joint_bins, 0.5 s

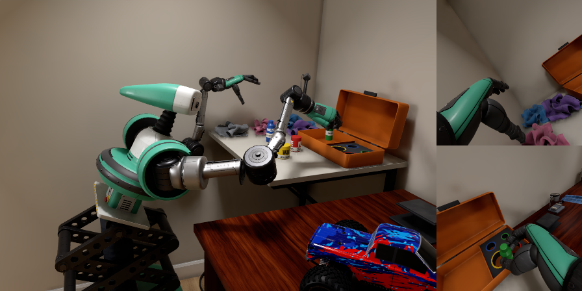R joints 125 35 -65 82 47 -84 109, 777 -176 153, 60 44 -67, 58 -81 -1, 21, tips 16 26 125, 24 63 126, 6 63 125, -10 42 56, -22 42 51. L joints 82 23 2 120 22 -88 10, 645 270 208, 77 -1 -64, -64 1 -77, 96, tips 15 12 123, 21 -106 124, 4 -106 125, -13 -107 122, -28 -104 102. Torso joints 40. Base. Camera -101 -1298 498, 33 89 -31, 94 -35 1

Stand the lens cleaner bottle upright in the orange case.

129 132 130 131 130 127 127 17 128 128 128 128 128 128 128 128 128 128 128 128 128 128 128 135 99 137 129 108 116 105 255 128 128 128 128 128 128 128 128 128 128 128 128 128 128 128 127 128 129 129
